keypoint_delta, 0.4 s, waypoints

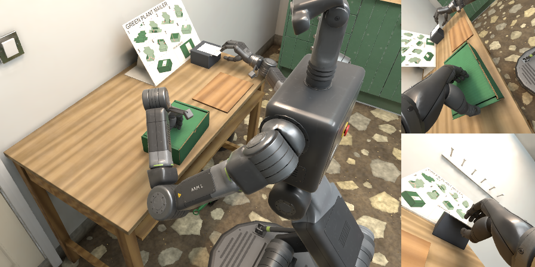R 114 849 1460, -77 42 49, -35 -91 23, 25, tips 15 27 124, 21 67 126, 4 67 125, -12 68 121, -27 69 109. L -104 829 878, -12 99 -8, -39 -13 -91, 84, tips 15 2 124, 21 -96 125, 4 -96 125, -13 -96 122, -28 -97 106. Base. Camera 1767, 0 69 73, 100 0 0

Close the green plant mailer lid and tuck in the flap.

R475500516502505498499496500t500500500i500500500m500500500r500500500l500500500 L500499501499499503495499494t500500500i499501500m500500500r500500500l500500500 B500500500
